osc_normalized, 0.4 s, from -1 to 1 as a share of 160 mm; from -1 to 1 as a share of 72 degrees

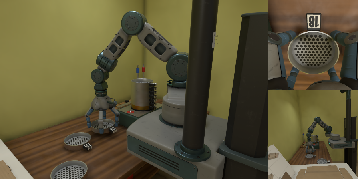R 489 17 47, 0 0 -100, 70 71 0, 117, tips 0 -67 158, 67 0 158, 0 69 157, -68 0 158. Base. Camera -235 576 478, 65 -72 -26, -74 -67 0

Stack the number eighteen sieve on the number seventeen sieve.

[-0.019, -0.077, 0.618, 0.000, 0.000, 0.000, -0.27, 0.000, 0.000, 0.000, 0.000, 0.000, 0.000, 0.000, -0.006, -0.006, 0.000, 0.000, 0.000, 0.000, 0.000, 0.000]
